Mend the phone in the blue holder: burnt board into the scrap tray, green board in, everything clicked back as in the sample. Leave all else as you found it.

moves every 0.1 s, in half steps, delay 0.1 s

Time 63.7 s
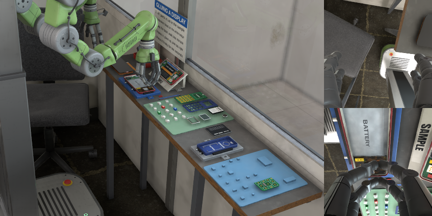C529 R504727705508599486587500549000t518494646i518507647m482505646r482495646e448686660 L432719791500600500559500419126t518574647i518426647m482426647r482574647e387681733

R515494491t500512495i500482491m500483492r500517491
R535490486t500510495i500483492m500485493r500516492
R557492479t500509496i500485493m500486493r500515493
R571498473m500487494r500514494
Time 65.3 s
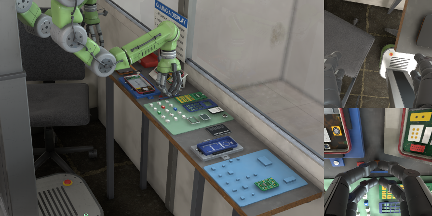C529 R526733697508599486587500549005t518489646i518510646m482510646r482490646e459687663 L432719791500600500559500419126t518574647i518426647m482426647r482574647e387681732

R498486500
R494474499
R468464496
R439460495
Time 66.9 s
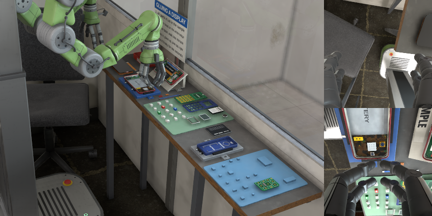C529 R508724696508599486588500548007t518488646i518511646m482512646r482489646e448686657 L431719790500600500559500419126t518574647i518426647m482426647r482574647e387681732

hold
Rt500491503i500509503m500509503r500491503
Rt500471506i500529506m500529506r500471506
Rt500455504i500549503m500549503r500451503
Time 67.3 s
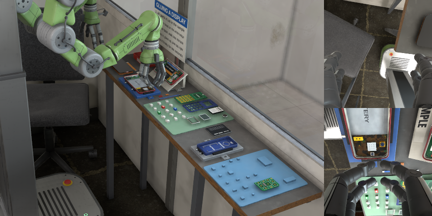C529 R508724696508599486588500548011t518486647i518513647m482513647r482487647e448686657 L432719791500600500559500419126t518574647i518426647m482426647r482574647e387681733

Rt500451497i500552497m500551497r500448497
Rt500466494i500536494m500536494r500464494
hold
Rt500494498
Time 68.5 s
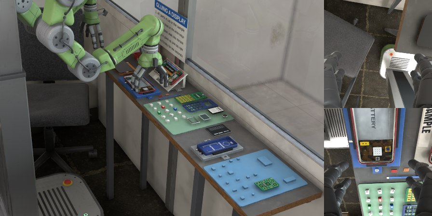C529 R505727696501600499588500548106t518440647i518562647m482562647r482438647e446689654 L432719790500600500559500419126t518574647i518426647m482426647r482574647e387681733

R498500500t500504500i500489500m500489500r500511500
Rt500505500i500489500m500489500r500511500
Rt500507500i500489496m500489496r500511496
Rt500508500i500489491m500489491r500511491
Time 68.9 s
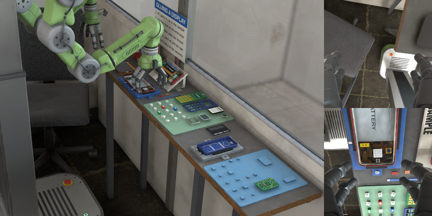C529 R505727696500600500588500548087t518446647i518549647m482549647r482451647e445689653 L432719791500600500559500419126t518574647i518426647m482426647r482574647e387681733

Rt500509499i500488485m500488485r500512486
Rt500509495i500489487m500489487r500511487
Rt500509491i500490492m500489492r500511492
R499502498t500509489i500490498m500489498r500510497
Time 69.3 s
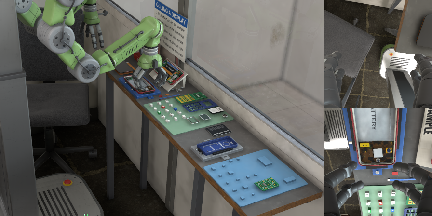C529 R505727696500600500588500548060t518457645i518532633m482532633r482467634e445689653 L432719790500600500559500419126t518574647i518426647m482426647r482574647e387681733

R499504498t500511489i500489500m500488500r500510500
R500504500t500510492i500488500m500488500r500512500
R500504500t500508496i500489500m500489500r500512500
Rt500508499i500495500m500495500r500506500
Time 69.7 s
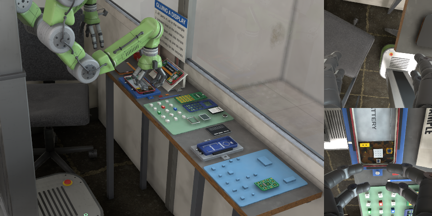C529 R505728696500600500588500548031t518472631i518518631m482517631r482482631e445690653 L432719791500600500559500419126t518574647i518426647m482426647r482574647e387681733

R499502498t500510500i500496500m500496500r500504500
R498504500t500512500
R498504500t500500499i500497499m500497499r500503499
R498504500t500500498i500494497m500495497r500506497
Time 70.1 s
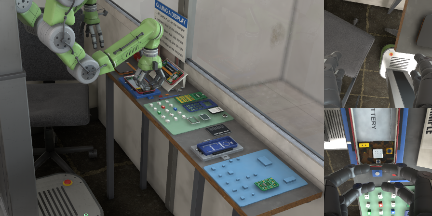C529 R505729696500600500588500548015t518482631i518513631m482513631r482487631e445690653 L432719791500600500559500419126t518574647i518426647m482426647r482574647e387681733

Rt500504500i500499500m500501500r500501500
R500502498t500503500i500499500m500499500r500501500
R499504498t500505499i500497499m500497499r500503499
R499504498t500501500i500501500m500501500r500499500
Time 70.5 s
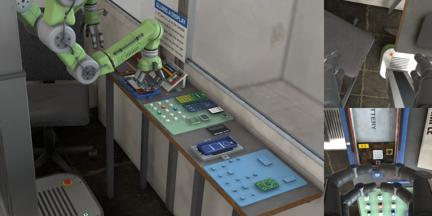C529 R505730696500600500588500548009t518485630i518510630m482511630r482490630e445690653 L432719791500600500559500419126t518574647i518426647m482426647r482574647e387681733

R498504500t500502501i500502501m500502501r500498501
R498506500r500497501
R498512500
R500518498t500501500
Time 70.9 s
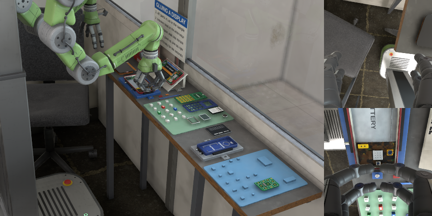C529 R505731696500600500588500548008t518487631i518511630m482511630r482489630e445691653 L432719791500600500559500419126t518574647i518426647m482426647r482574647e387681733

R498516500
R499510498
R499504498
R499502498
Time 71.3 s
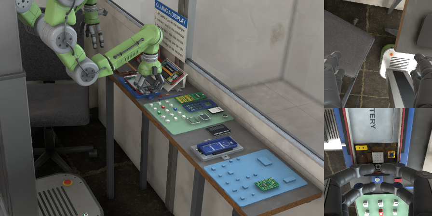C529 R505735696500600500588500548008t518488631i518511631m482511630r482488630e444692653 L432719791500600500559500419126t518574647i518426647m482426647r482574647e387681733

hold
R498500500
Rt500504500i500497500m500497500r500503500
Rt500505500i500495500m500495500r500505500
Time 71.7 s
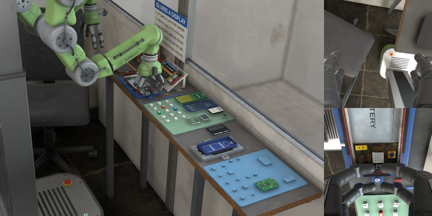C529 R505735696500600500588500548006t518489631i518511631m482511631r482489630e444692653 L432719791500600500559500419126t518574647i518426647m482426647r482574647e387681733

Rt500505500i500495500
Rt500504500i500500499m500495500r500505500
Rt500501499i500497498m500499499r500501499
Rt500503497i500493496m500496497r500504497
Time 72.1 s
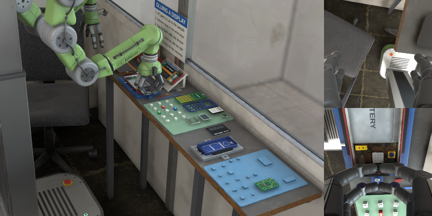C529 R505735696500600500588500548002t518492631i518511631m482507631r482493631e444692653 L432719790500600500559500419126t518574647i518426647m482426647r482574647e387681733

Rt500504496i500489494m500493495r500506495
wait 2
Ri500491495r500506497
R499500498
R499506498
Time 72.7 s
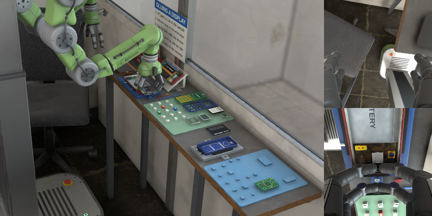C529 R505735696500600500588500548003t518491631i518510631m482506629r482494629e444692653 L432719791500600500559500419126t518574647i518426647m482426647r482574647e387681733

R499510498
hold
hold
Rt500507496i500489494m500492495r500508495
Rt500511493i500482489m500486490r500514490
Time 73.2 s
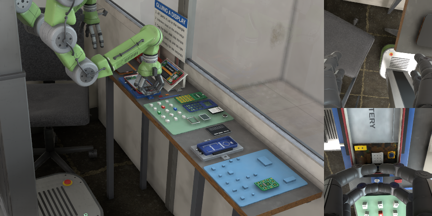C529 R505735696501600501588499548003t518491630i518510630m482506629r482494629e444692653 L431719790500600500559500419126t518574647i518426647m482426647r482574647e387681733

Rt500515490i500478485m500481486r500519486
hold
Ri500477484
R499506498
R499502498
R499498498
hold
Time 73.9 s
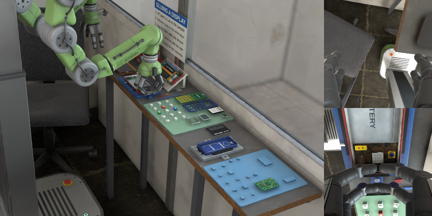C529 R505735696500600500588500548002t518492630i518510631m482505629r482495628e444692653 L432719791500600500559500419126t518574647i518426647m482426647r482574647e387681733

hold
hold
R500484500t500513490i500479485m500484488r500516488
R500476500t500512491i500480486m500485489r500515490
R498490500t500511492i500481487m500486491r500514491
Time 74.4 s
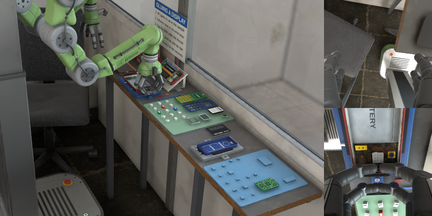C529 R505733696500600500588500548002t518492631i518510631m482505629r482495628e445691653 L432719791500600500559500419126t518574647i518426647m482426647r482574647e387681733

R497512497m500487491r500513491
R499512498t500510492i500482488r500513492
hold
Rt500510493m500488492r500512492
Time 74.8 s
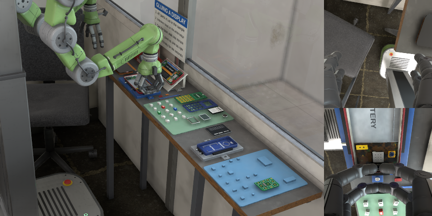C529 R505734696500600500588500548002t518492631i518510631m482505629r482495629e444692653 L432719791500600500559500419126t518574647i518426647m482426647r482574647e387681733

R498500500
Rt500507495i500487492m500491495r500509495
Rt500503498i500495497m500497498r500503498
Rt500499500i500501500m500501500r500499500
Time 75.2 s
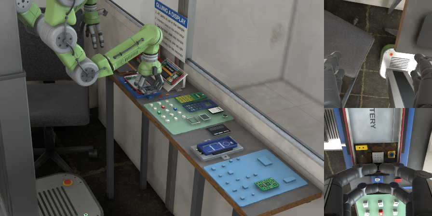C529 R505735696500600500588500548002t518492631i518510631m482505629r482495629e444692653 L432719791500600500559500419126t518574647i518426647m482426647r482574647e387681733

hold
R499500498t500497500i500503500m500501500r500499500
Rt500497500m500503500r500497500
Ri500501500m500504501r500497501
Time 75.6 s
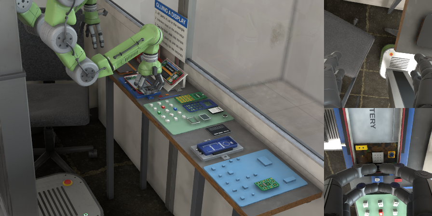C529 R505735696500600500588500548006t518490631i518511631m482507630r482492629e444692653 L432719791500600500559500419126t518574647i518426647m482426647r482574647e387681733

Rr500497501
R500500500t500504500i500496499m500498501r500502501
Rt500506500i500494500m500496501r500504501
R498502500i500494499m500495500
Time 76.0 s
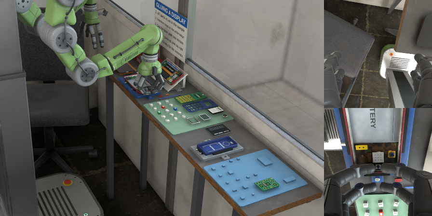C529 R505735696500600500588500548004t518490631i518510631m482509631r482491630e444692653 L432719791500600500559500419126t518574647i518426647m482426647r482574647e387681733

Rt500500499i500498499m500499499r500500499
Rt500503497i500494496m500496497r500503497
R499500498r500504497
R499494498m500496497
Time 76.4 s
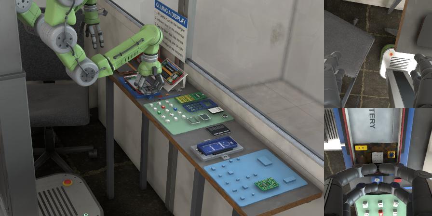C529 R505735696500600500588500548003t518491631i518510631m482507630r482493630e444692653 L432719791500600500559500419126t518574647i518426647m482426647r482574647e387681733

R499488498t500505497i500493496m500496497r500505497
R498484500t500506497i500492495m500494497r500506497
R498488500
Rt500507496i500490494m500493496r500507496
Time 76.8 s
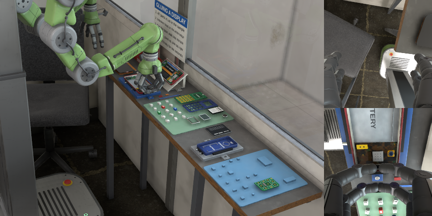C529 R505733696500600500588500548003t518491631i518510631m482506629r482494629e445692653 L432719791500600500559500419126t518574647i518426647m482426647r482574647e387681733

hold
Rt500507495i500488493m500492495r500508495
hold
hold
R495494505500484500500
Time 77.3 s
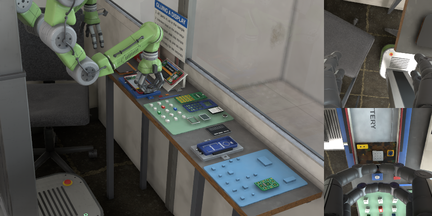C529 R505732696500600500588500548002t518491631i518510631m482506629r482494629e445691653 L432719791500600500559500419126t518574647i518426647m482426647r482574647e387681733

R489490512500470500500
R488490515500466500500
R488496515500464500500
R488500515500464500500
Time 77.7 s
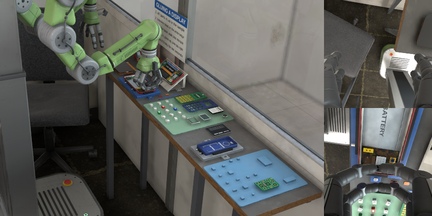C529 R503731699500600500576500565002t518491631i518510631m482506629r482494629e445691653 L432719791500600500559500419126t518574647i518426647m482426647r482574647e387681733

R485500517500464500500
R485498517502464500500
R488498515502464500500
R488500515500464500500
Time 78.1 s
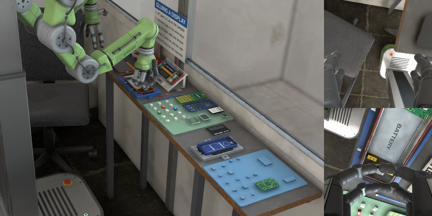C529 R500731703500600500552500585002t518491631i518510631m482506629r482494629e444690654 L432719791500600500559500419126t518574647i518426647m482426647r482574647e387681733

R488500515500464500500
R488498515500464500500
R488498515500464500500
R486500515500464500500
